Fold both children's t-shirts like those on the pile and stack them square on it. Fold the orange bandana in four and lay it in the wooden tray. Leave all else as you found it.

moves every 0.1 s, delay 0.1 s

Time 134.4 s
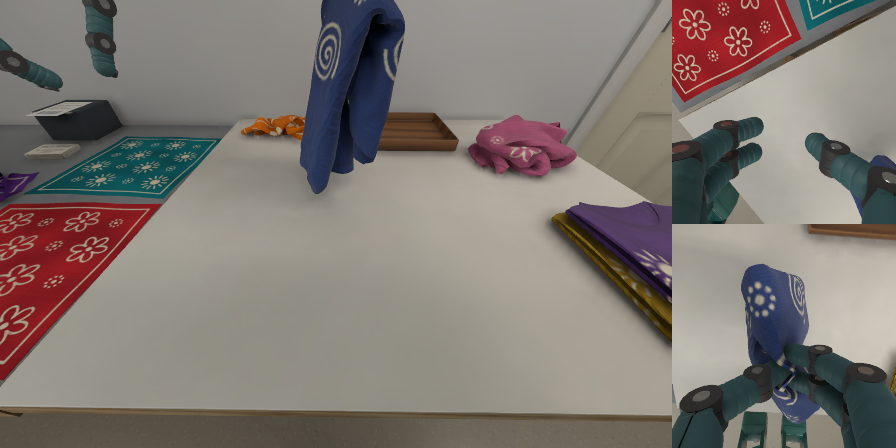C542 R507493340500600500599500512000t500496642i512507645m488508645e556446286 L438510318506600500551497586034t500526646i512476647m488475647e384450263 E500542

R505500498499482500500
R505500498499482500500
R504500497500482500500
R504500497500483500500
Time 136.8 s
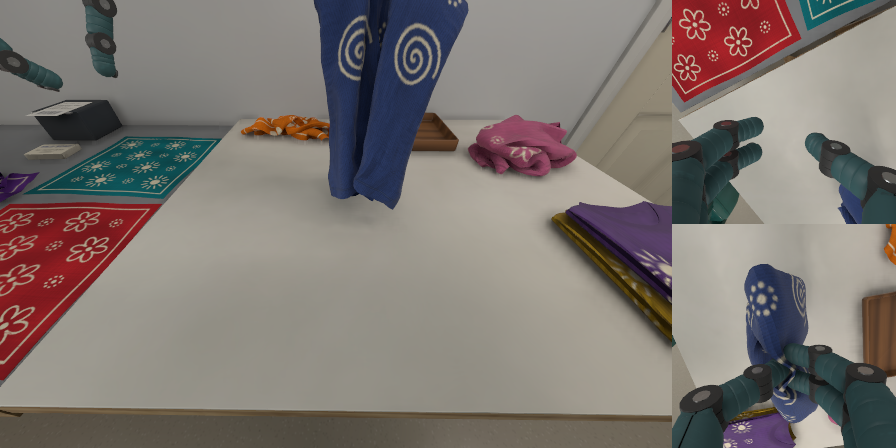C542 R515493335500600500513500599000t500496641i512507645m488508645e569448285 L438510318505600500551497586034t500526646i512476647m488475647e383450263 E500542

R502500499500491500500
R502500499500492500500
R501500499500495500500
hold
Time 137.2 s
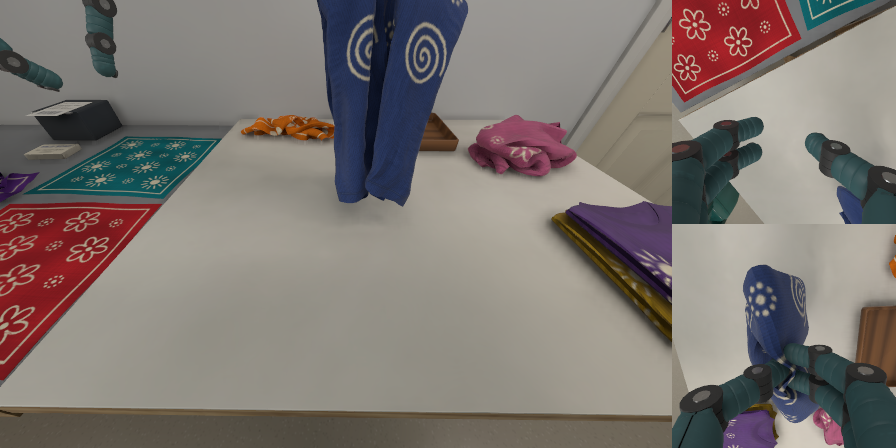C542 R516493334500600500502500600000t500496641i512507645m488508645e570448285 L438510318505600500551497586034t500526646i512476647m488475647e383450263 E500542

hold
hold
hold
hold
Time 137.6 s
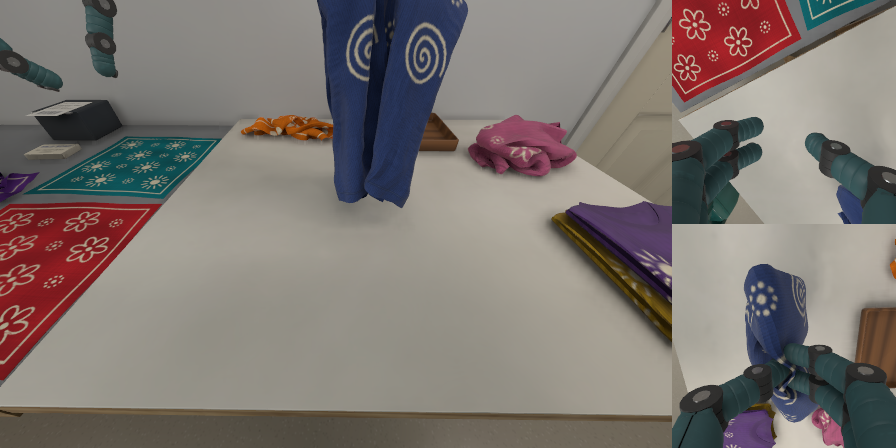C542 R516493334500600500502500600000t500496641i512507645m488508645e570448285 L438510318505600500551497586034t500526646i512476647m488475647e383450263 E500542

hold
hold
hold
hold
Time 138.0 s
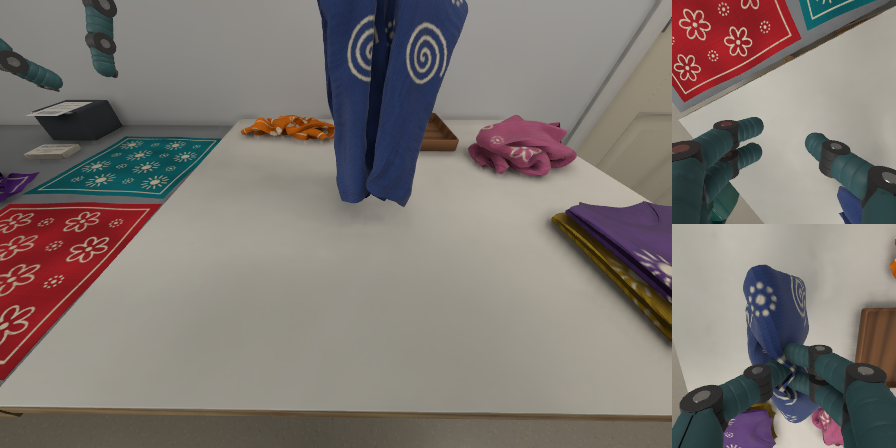C542 R516493334500600500502500600000t500496641i512507645m488508645e570448285 L438510318505600500551497586034t500526646i512476647m488475647e383450263 E500542

hold
hold
hold
hold
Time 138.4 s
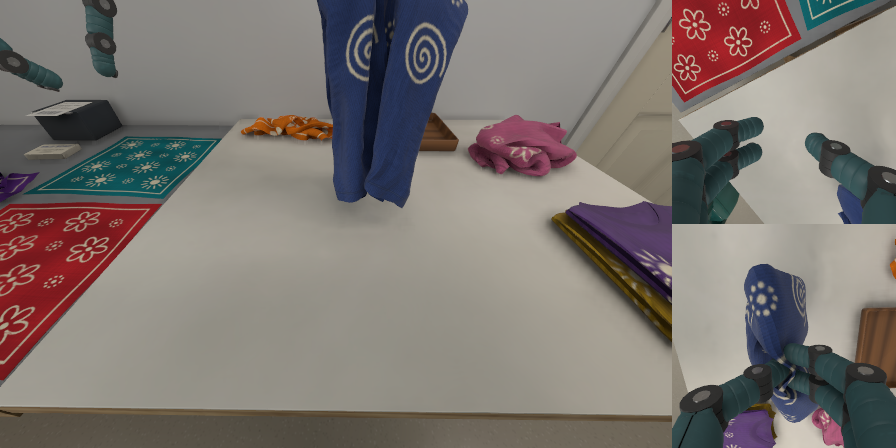C542 R516493334500600500502500600000t500496641i512507645m488508645e570448285 L438510318505600500551497586034t500526646i512476647m488475647e383450263 E500542

hold
hold
hold
hold
hold
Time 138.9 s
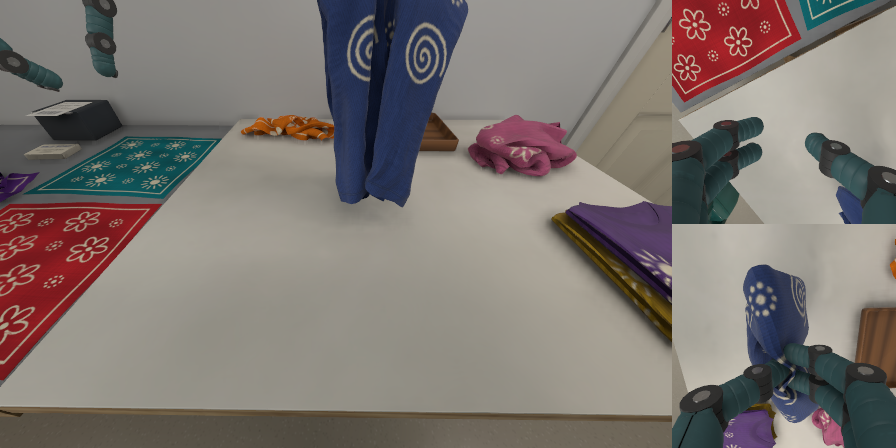C542 R516493334500600500502500600000t500496641i512507645m488508645e570448285 L438510318505600500551497586034t500526646i512476647m488475647e383450263 E500542

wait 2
R501500501
R508500507
R515500514
R517500516
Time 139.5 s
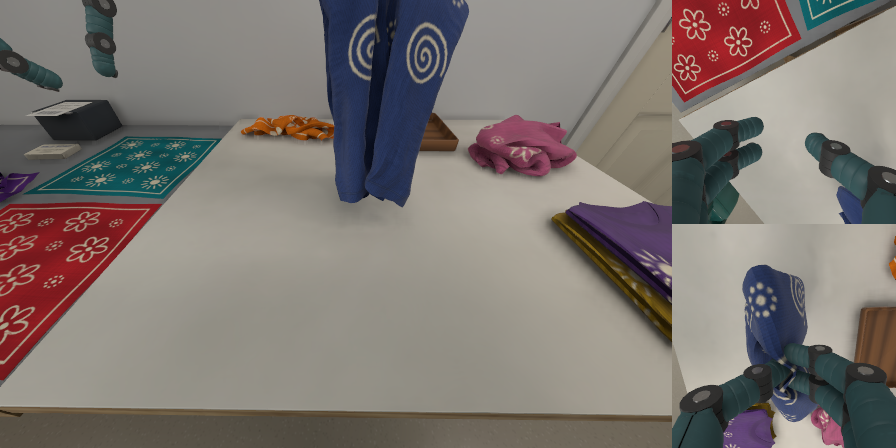C542 R518493336500600500502500600000t500496641i512507645m488508645e570448285 L438510318506600500551497586034t500526646i512476647m488475647e384450263 E500542

R517501515
R517501514
R517501513
R516501512
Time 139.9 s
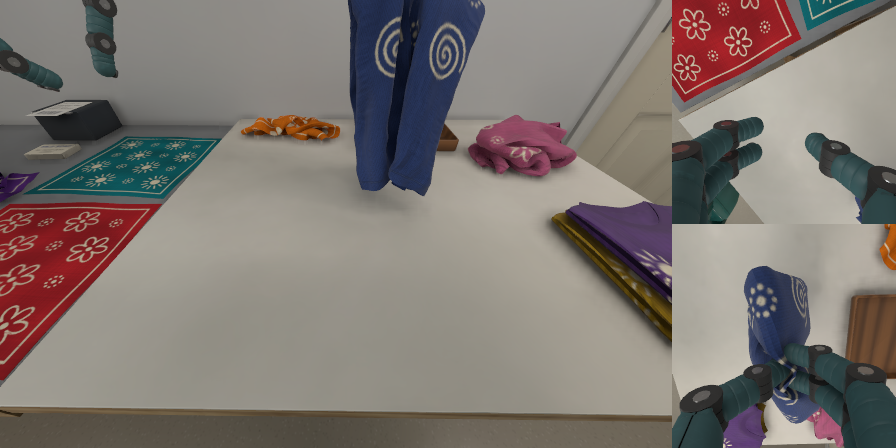C542 R525493342500600500502500600000t500496641i512507645m488508645e571448285 L438510318505600500551497586034t500526646i512476647m488475647e383450263 E500542

R515502511
R514503509
R514503508
R513503507
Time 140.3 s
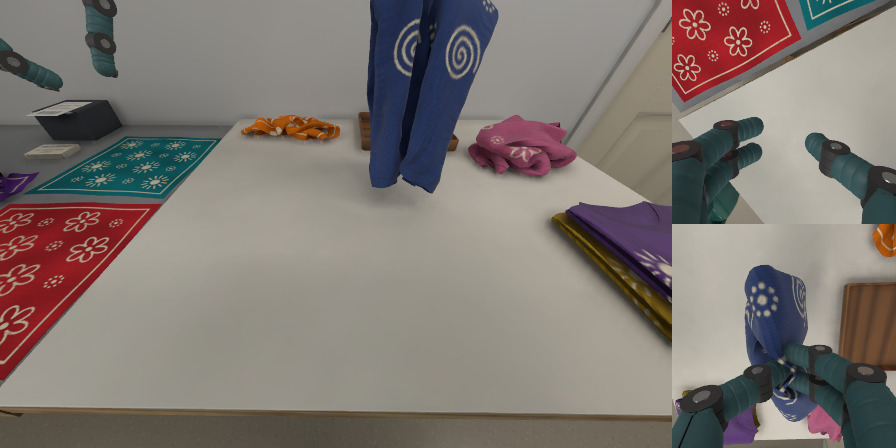C542 R531494347500600500502500600000t500496641i512507645m488508645e571449285 L438510318505600500551497586034t500526646i512476647m488475647e383450263 E500542

R511503505
R509503502501500500500
R507504499
R506506494502499500500
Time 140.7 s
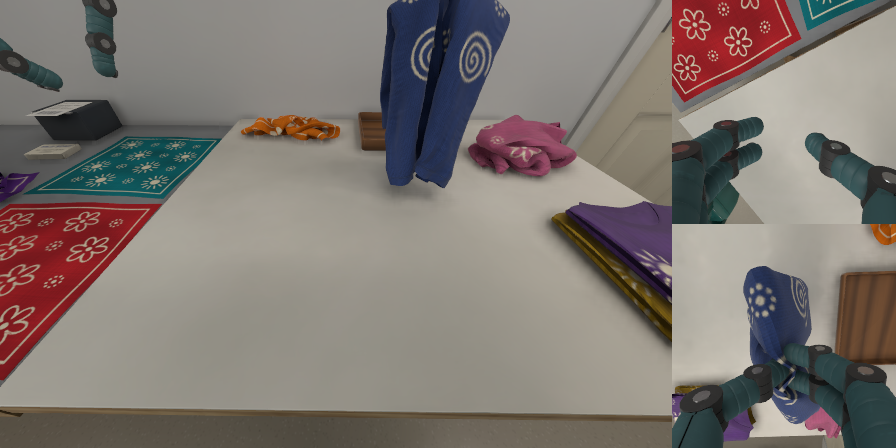C542 R537496349500600500502500600000t500496641i512507645m488508645e573450285 L438510318505600500551497586034t500526646i512476647m488475647e384450263 E500542

R506508489503500500500
R505510485503500500500
R504512483503500500500
R502513482503500500500
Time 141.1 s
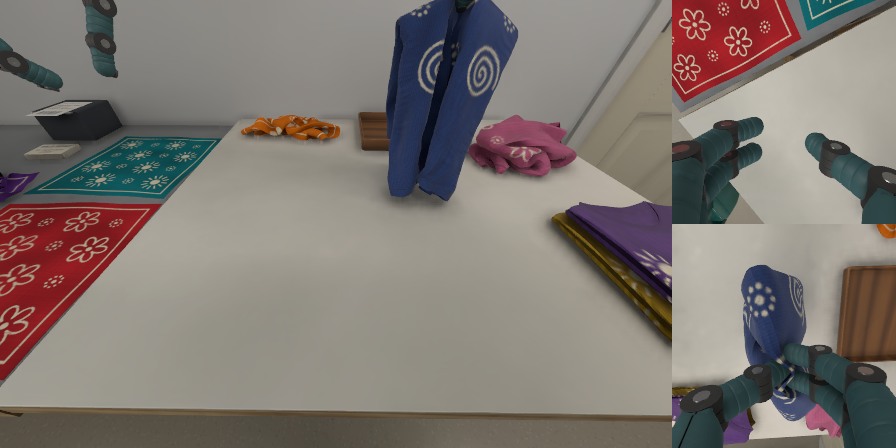C542 R539500344501600505501495600000t500496641i512507645m488508645e586452282 L438510318506600500551497586034t500526646i512476647m488475647e383450263 E500542

R501514481504500500500
R500517481505500500500
R500519480505500501500
R500521479505500501500
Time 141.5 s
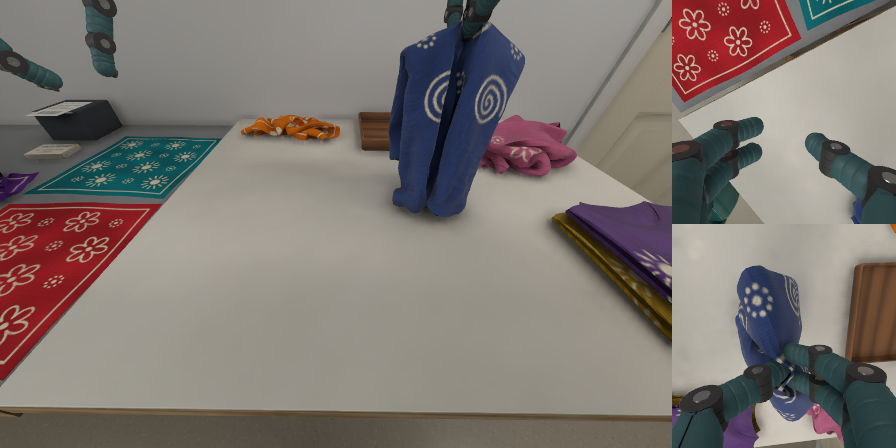C542 R540506337501599511501489599000t500496641i512507645m488508645e593454279 L438510318506600500551497586034t500526646i512476647m488475647e383450263 E500542

R500522478505500500500
R500523478505500500500
R500523479505500500500
R500523479505500500500
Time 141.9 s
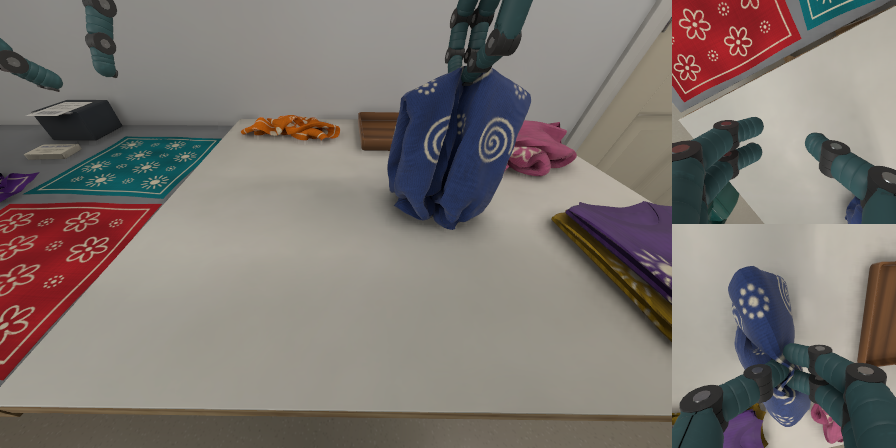C542 R539516327501598519501481598000t500496641i512507645m488508645e601458275 L438510318506600500551497586034t500526646i512476647m488475647e383450263 E500542

R500522479506500500500
R500522480506500500500
R500522480506499501500
R501521481506500500500
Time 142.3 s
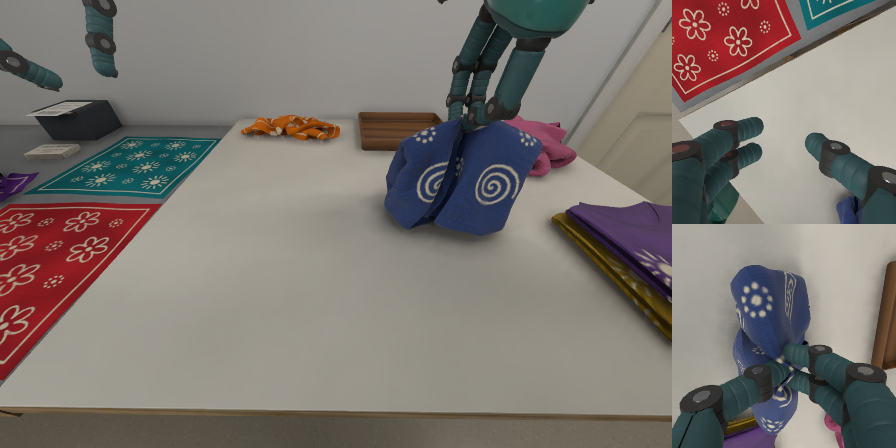C542 R539526319501596528501472596000t500496641i512507645m488508645e607463272 L438510318506600500551497586034t500526646i512476647m488475647e383450263 E500542

R500520481506500500500
R499519482506500500500
R500519482506500500500
R500518483506500500500
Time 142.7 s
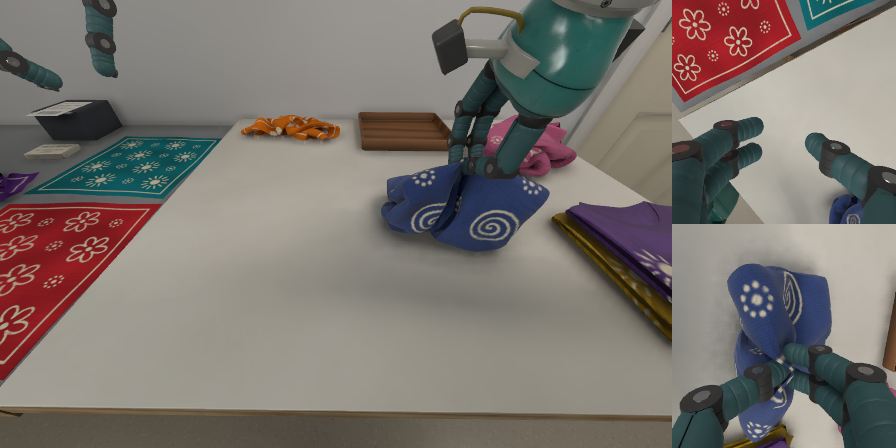C542 R539536310501592539501461592000t500496641i512507645m488508645e610470269 L438510318506600500551497586034t500526646i512476647m488475647e384450263 E500542

R500517484505500500500
R500515485505500500500
R500514486505500500500
R500513487504500500500
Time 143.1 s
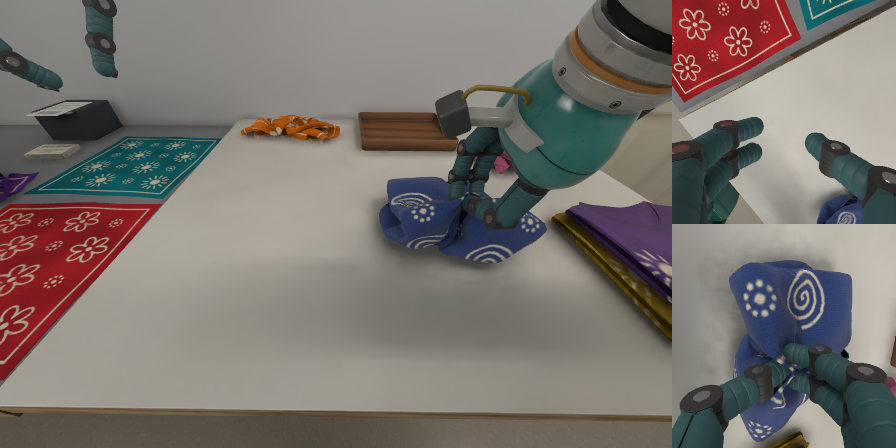C542 R539542303501589545501455589000t500496641i512507645m488508645e611474268 L438510318506600500551497586034t500526646i512476647m488475647e383450263 E500542

R500513487504500500500
R500512488504500500500
R500511489504500500500
R500511489503500500500
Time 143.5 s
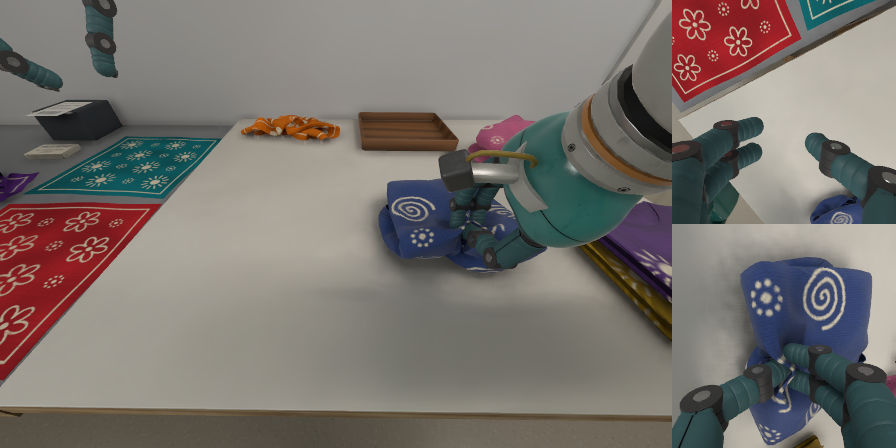C542 R539547298501586551501449586000t500496641i512507645m488508645e611480267 L438510318505600500551497586034t500526646i512476647m488475647e383450263 E500542

R500510490503500500500
R500509490503500500500
R500509491503500500500
R500509491503500500500
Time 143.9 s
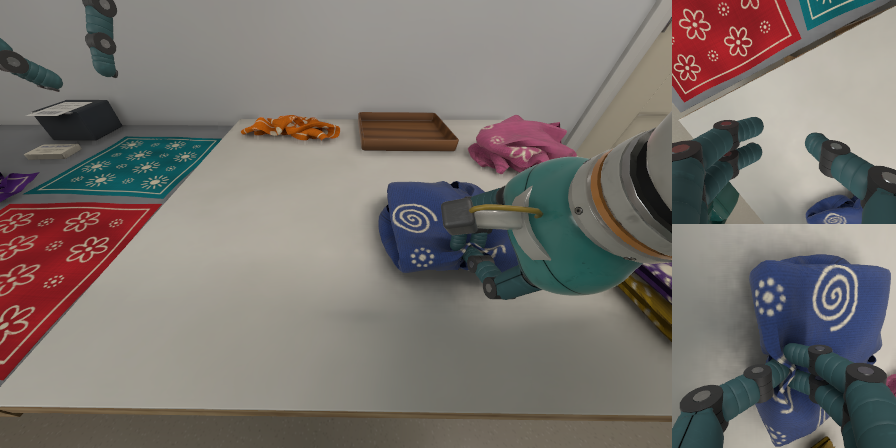C542 R539552293501583556501444583000t500496641i512507645m488508645e611487265 L438510318505600500551497586034t500526646i512476647m488475647e383450263 E500542

R500508491503500500500
R500505494
R500501499501500500500
R500500500
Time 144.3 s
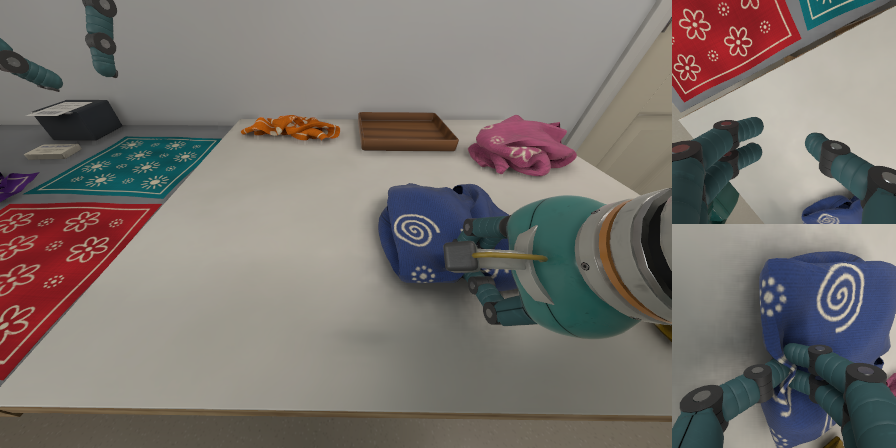C542 R539555290501581558501442581000t500496641i512507645m488508645e610490264 L438510318505600500551497586034t500526646i512476647m488475647e383450263 E500542

hold
hold
hold
L511503500500497500500
L523507501501494499500t500501500i500499500
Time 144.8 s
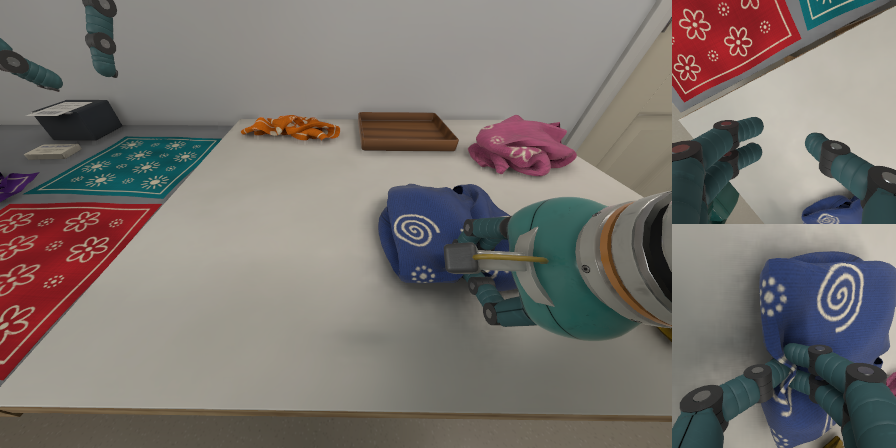C542 R539555290501581559501441581000t500496641i512507645m488508645e611490264 L438510318505600500551497586034t500526646i512476647m488475647e383450263 E500542

L530509502501493498500
L533510502501491498500m500499500
L538512502501490498500
L544513502501489497500t500501500i500499500
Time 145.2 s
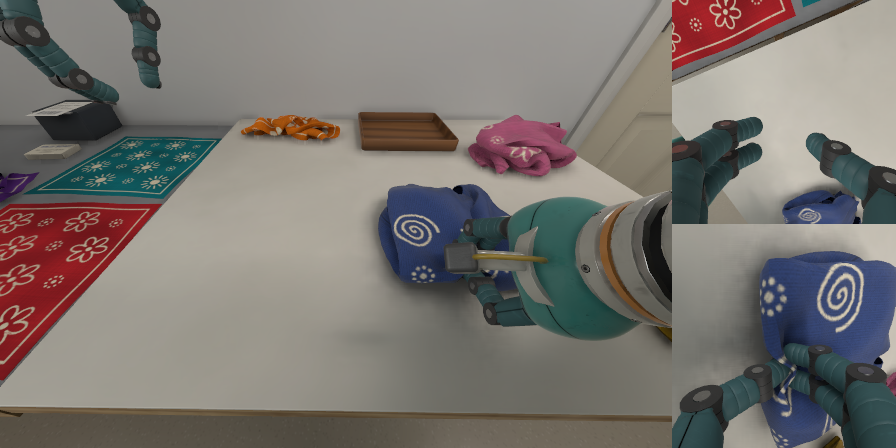C542 R539555290501581559501441581000t500496641i512507645m488508645e611490264 L452515318508600502539495592035t500527646i512475647m488475647e391453270 E500542

L547514502501488497500e527505520
L548515502501487497500t500501500i500498500m500499500
L547514502501487497500
L545514502501488498500
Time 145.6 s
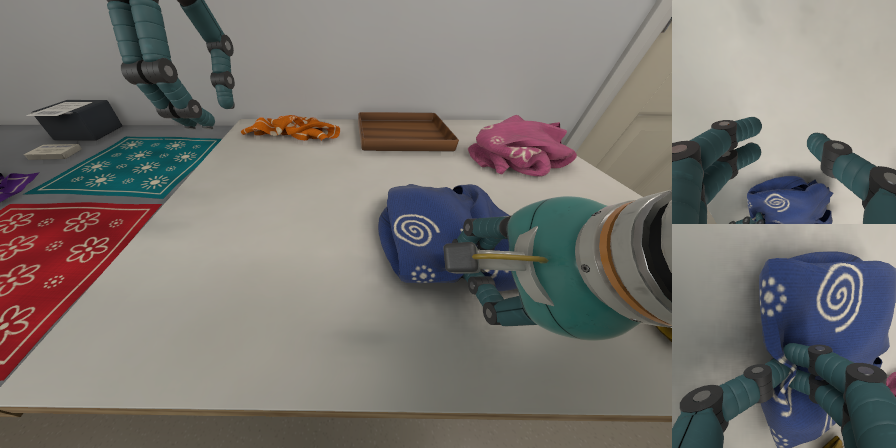C542 R539555290501581559501441581000t500496641i512507645m488508645e610490264 L473521319511599505521493597037t500527646i512474647m488474647e404457279 E500542

L540512502501490498500
L535511501501491498500t500501500m500499500
L530509501501492498500
L525507501501493498500
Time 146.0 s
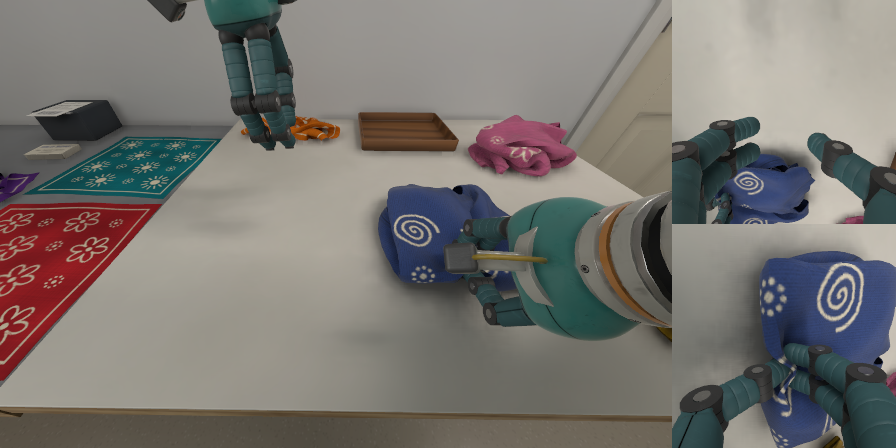C542 R539555290501581559501441581000t500496641i512507645m488508645e610490264 L488526319513599507507492599038t500528646i512473647m488473647e413459283 E500542

L514504501
L505501500
L500500500
hold
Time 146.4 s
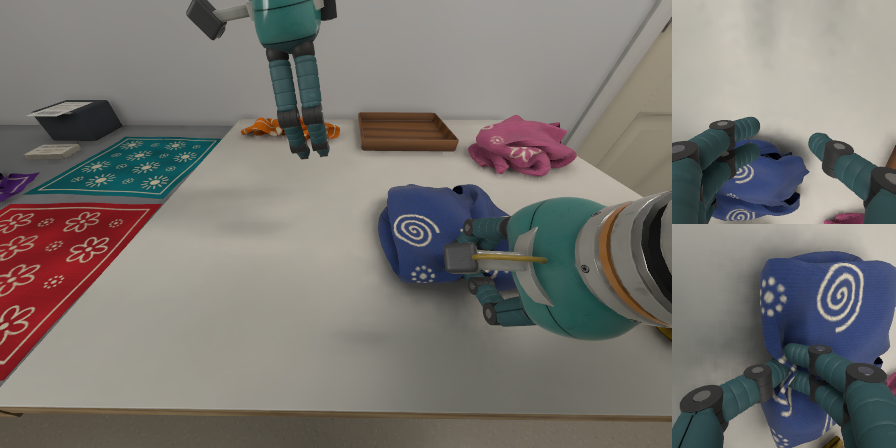C542 R539555290501581559501441581000t500496641i512507645m488508645e611490264 L496528319514599509501491600039t500528646i512473647m488473647e419461285 E500542

hold
hold
R500499504497500500500
R500498509494500500500
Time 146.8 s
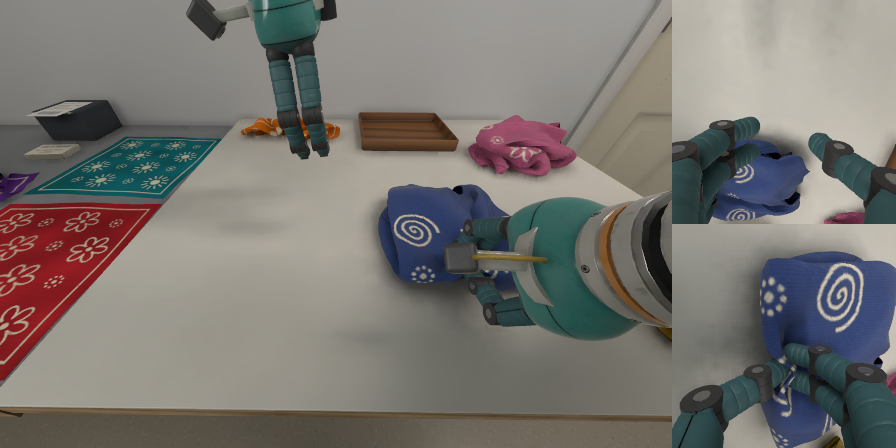C542 R539555291501582557501443582000t500496641i512507645m488508645e611489264 L495528319514599509501491600039t500528646i512473647m488473647e419461285 E500542

R500497513493500499500
R500497515491500499500
R500497515490500500500
R500496515491500501500e499482506
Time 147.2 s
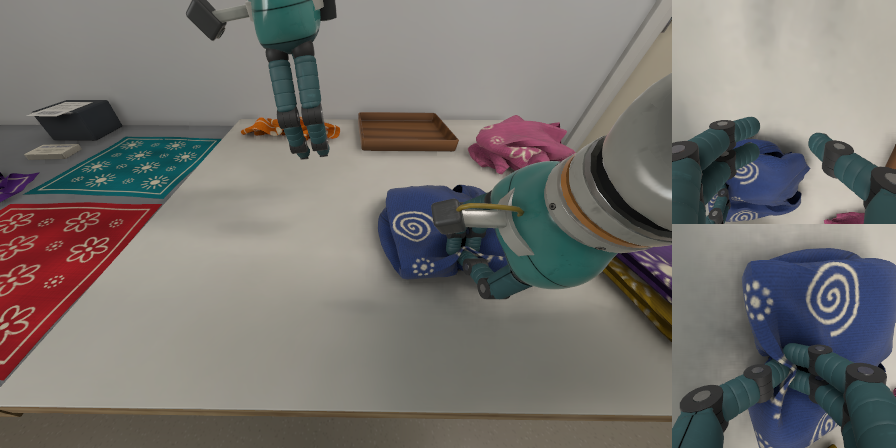C542 R539554296501588548501452588000t500496641i512507645m488508645e610485266 L495528319514599509501491600039t500528646i512473647m488473647e419461285 E500542

R500497513492500500500
R500498510493500500500
R500498506
hold
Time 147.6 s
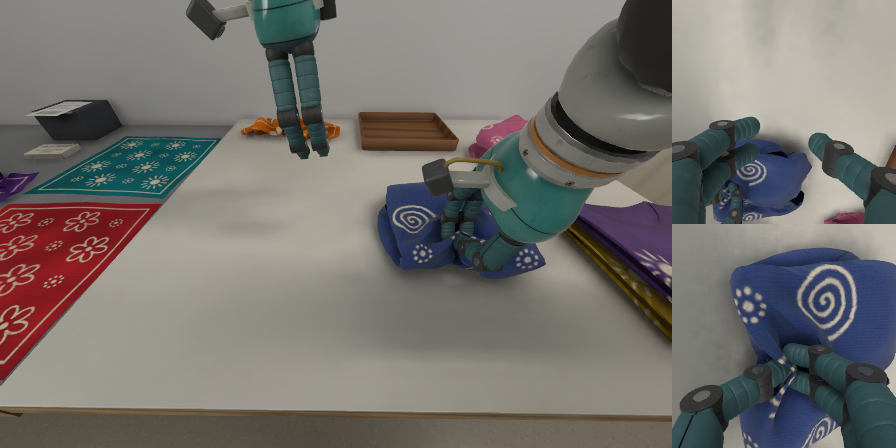C542 R539553301501593538502462593000t500496641i512507645m488508645e610479268 L495528319514599509501491600039t500528646i512473647m488473647e419461285 E500542

R500500500
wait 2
R500500500499499500500t500518490m500483492 L500500499
R500500500498499500500t500511494i500490495m500489495 L500500498501500500500
R500499500498500500500t500498501i500500499m500499500 L501500498
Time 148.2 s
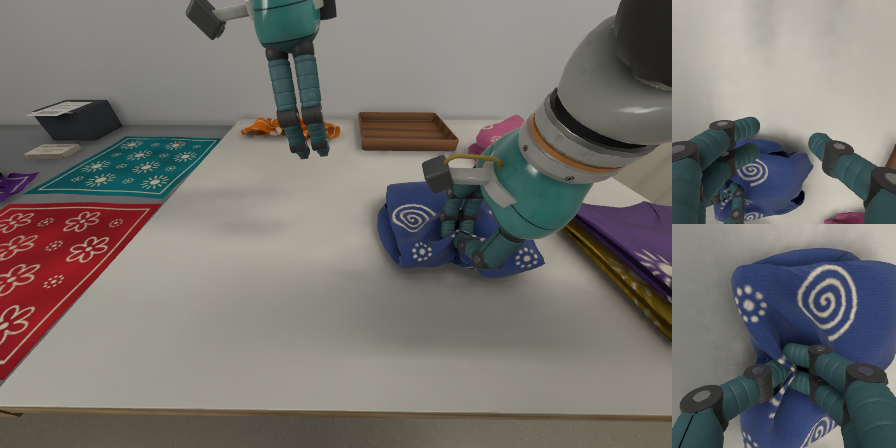C542 R539553301501593537501463593000t500496641i512507645m488508645e610478268 L495528319514599509501491600039t500528646i512473647m488473647e418461285 E500542

Rt500488504i500507502m500507502 L501500498
R500499500499500500500t500484504i500511502m500510502 L501500497501500500500
R500499500498500500500t500487503i500509502m500509501 L501500497
R500499500498500500500t500490501i500509501m500509500 L501500498501500500500
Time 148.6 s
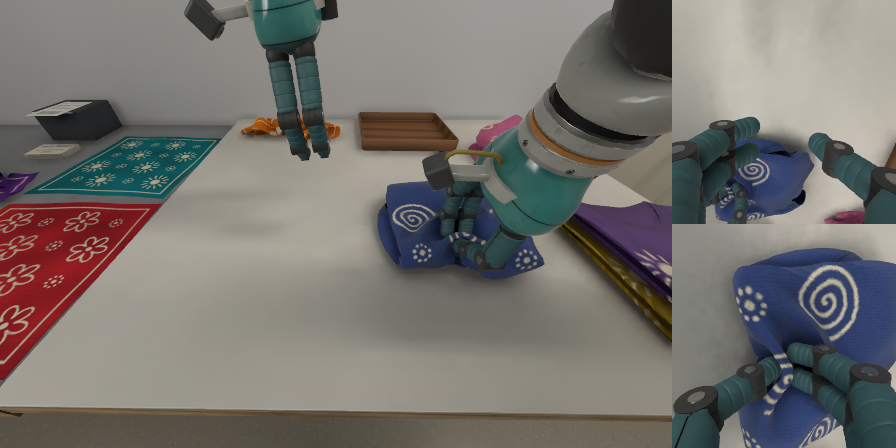C542 R539553301500594535501465594009t500487645i512513646m488513646e610478269 L496528318514598510501490599039t500528646i512473647m488473647e418461285 E500542

R500499500498500500500t500497500i500504500m500504500 L501501498
R500499500498500500500t500494500i500507500m500507500 L502501497501500500500
R500498499498501500500t500497500i500504500m500504500 L502501497
R501496499498503501500t500495500i500505500m500505500 L502500497501500500500
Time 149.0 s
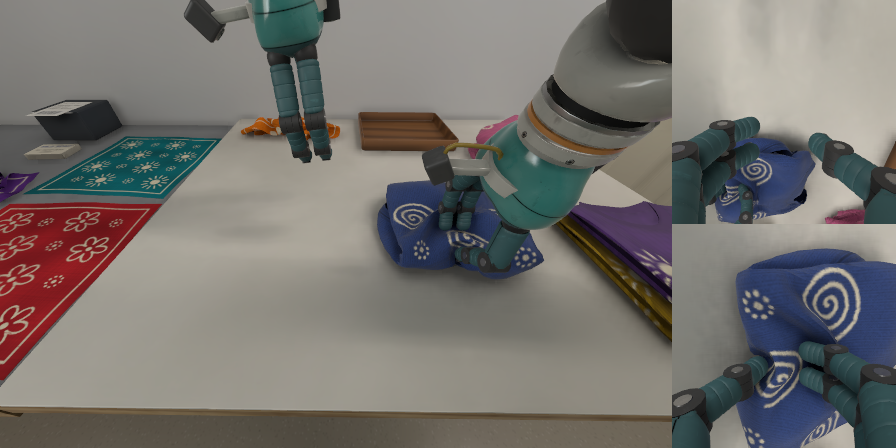C542 R539552300500595531501469595028t500477646i512522647m488521647e609477269 L496528317514598512501488599039t500528646i512473647m488473647e418461285 E500542

R501493499498506502500m500504500 L502500497
R502490499499508502500t500497500i500503500 L502500497501500500500
R502487499499508502500t500497500i500503500m500503500 L502501497
R503484498498508502500t500498500 L502501497501500500500
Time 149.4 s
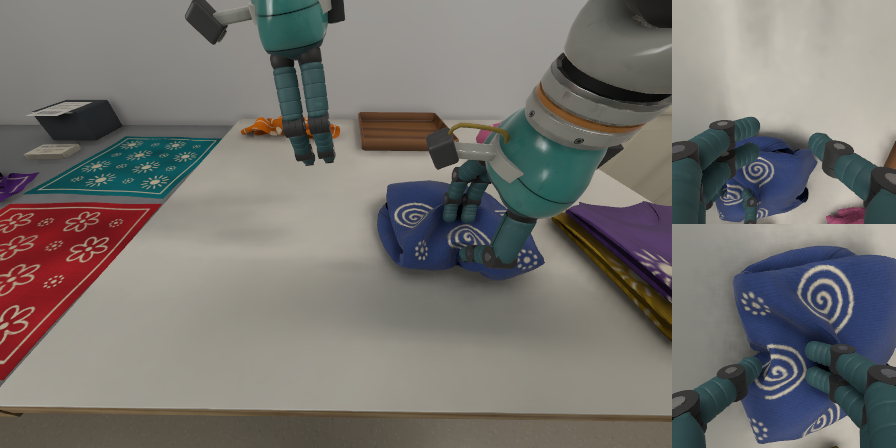C542 R540548300501596529511471595036t500473646i512525647m488526647e611475268 L497528316514598513501487599039t500528646i512473647m488473647e418460285 E500542

R504484498498509502500t500498500i500503500m500503500 L502501497
R504487498498509503500 L503501497501500500500
R504489499498509503500 L503501496
R504492499499511503500 L503500496501500500500
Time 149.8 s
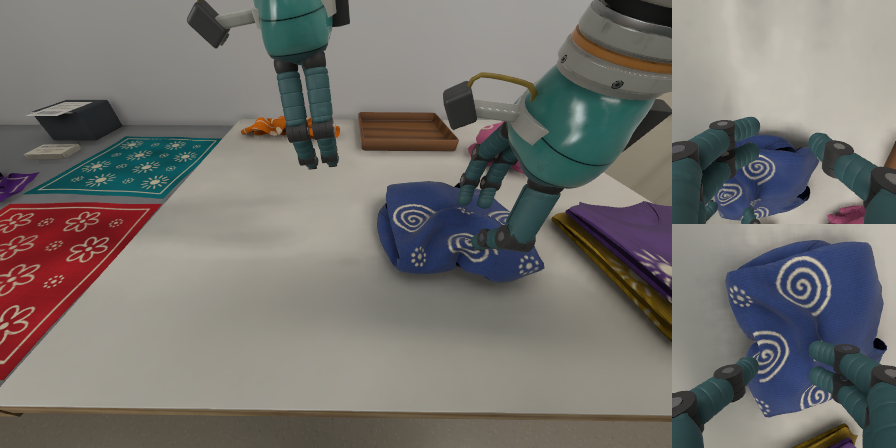C542 R541543299500596527523474594040t500471646i512528647m488528647e612472267 L498528315514598514501485599039t500528646i512473647m488473647e418461285 E500542

R504495498499514505500 L503500497
R504497498499516505500 L503501497501500500500
R505497498499517505500 L503501497501499500500
R505496498499517506500 L502501496501499500500
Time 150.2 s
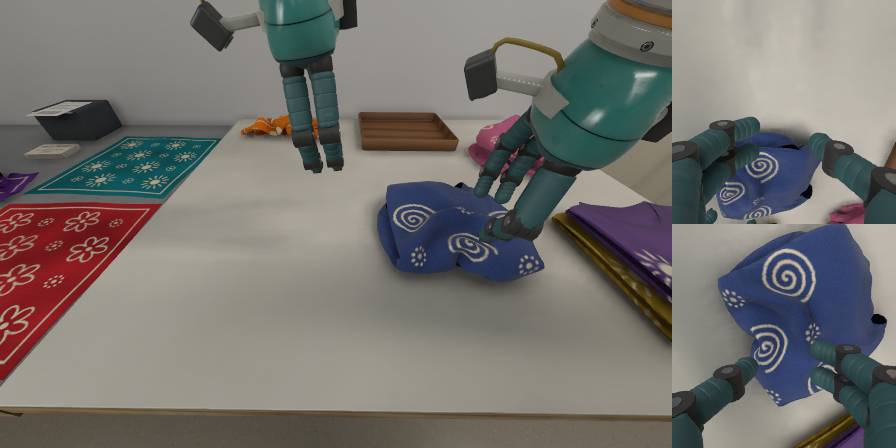C542 R543540298500597525543477587041t500470646i512529647m488529647e614471265 L499529313514598516501484599039t500528646i512473647m488473647e419461285 E500542

R505497498499516506500 L502500496501500500500
R505497498499516505500 L503500497501500500500
R506497498499517505500 L504501497501500500500
R506497498499517505500 L504502496502500500500
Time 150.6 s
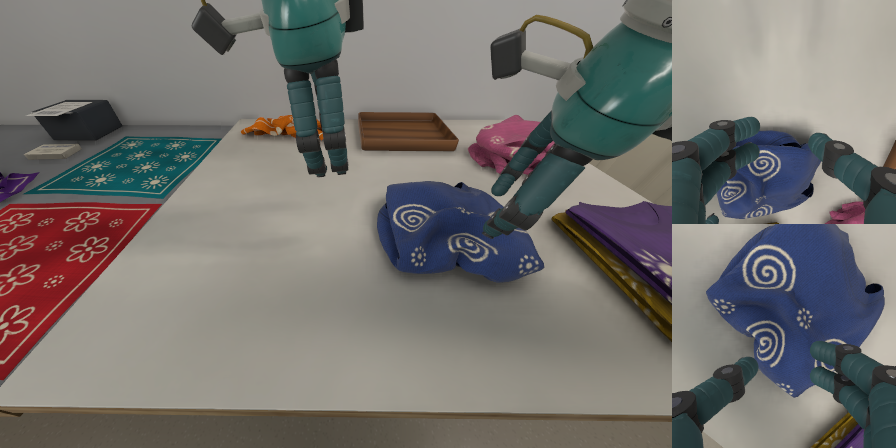C542 R545538297497597524566483573041t500470646i512529647m488529647e617472262 L500529312514597518500482598039t500528646i512473647m488473647e420460285 E500542

R506498498500516505500 L504502495
R506498498500516505500 L505502495501500500500
R506498498499516505500 L505503495501500500500
R506498498499516506500 L505503496502500500500e504497501
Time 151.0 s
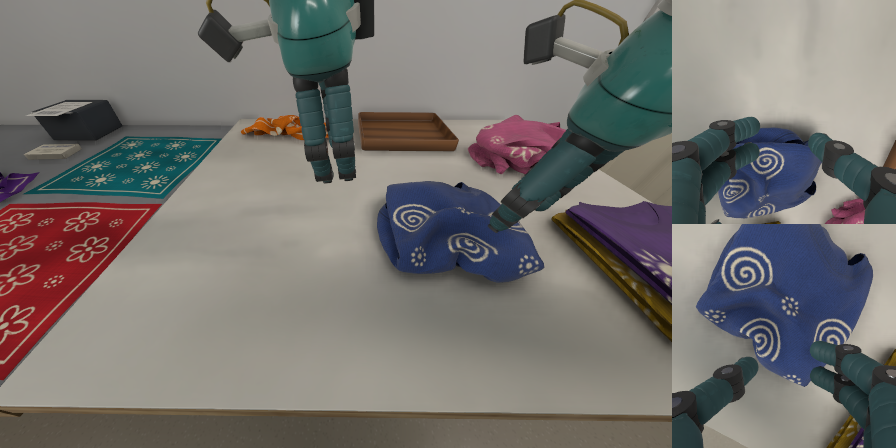C542 R548537296496597525583490554041t500470646i512529647m488529647e621472259 L502530310514597520500480598039t500528646i512473647m488473647e421461286 E500542

R505498499499516506500 L505503496502500500500t500501500i500499500m500499500
R505499499499516505500 L506502495
R505499498499517505500 L506503495501500500500
R505499498499517505500 L505503496502500500500
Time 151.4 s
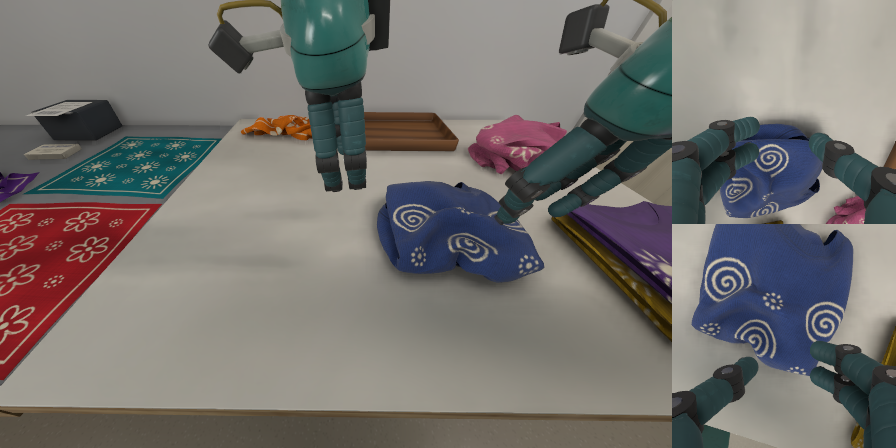C542 R550536296494597525595498532041t500470646i512529647m488529647e623472256 L505531308514597522500478598040t500529646i512472647m488472647e423460286 E500542

R505499499500516505500e506496493 L505503495
R505499499500516505500 L506503495501500500500
R505500499499516505500 L506503495502500500500
R504501499499516506500 L505504495
